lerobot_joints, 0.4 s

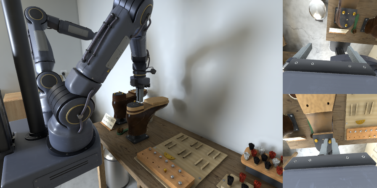R joints -4 32 26 103 -35 63 49, 424 -82 235, 0 0 -100, -1 -100 0, 10. L joints -6 1 -1 107 -21 75 11, 363 258 340, 0 0 -100, 0 -100 0, 110. Torso joints 581. Base. Camera -43 -671 473, 61 75 -27, 78 -63 0
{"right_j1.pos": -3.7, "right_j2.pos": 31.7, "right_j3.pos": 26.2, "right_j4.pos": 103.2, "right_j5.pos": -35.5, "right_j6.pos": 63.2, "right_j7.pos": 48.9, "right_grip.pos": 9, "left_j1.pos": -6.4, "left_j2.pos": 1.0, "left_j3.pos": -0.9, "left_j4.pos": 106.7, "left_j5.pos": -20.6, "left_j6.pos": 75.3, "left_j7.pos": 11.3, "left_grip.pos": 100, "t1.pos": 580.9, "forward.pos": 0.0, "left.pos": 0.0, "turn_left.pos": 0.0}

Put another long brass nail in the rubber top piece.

{"right_j1.pos": -3.7, "right_j2.pos": 33.2, "right_j3.pos": 25.2, "right_j4.pos": 104.2, "right_j5.pos": -36.7, "right_j6.pos": 60.8, "right_j7.pos": 49.7, "right_grip.pos": 0, "left_j1.pos": -6.4, "left_j2.pos": 1.0, "left_j3.pos": -0.9, "left_j4.pos": 106.6, "left_j5.pos": -20.6, "left_j6.pos": 75.3, "left_j7.pos": 11.3, "left_grip.pos": 100, "t1.pos": 580.8, "forward.pos": -0.2, "left.pos": -0.1, "turn_left.pos": 0.0}
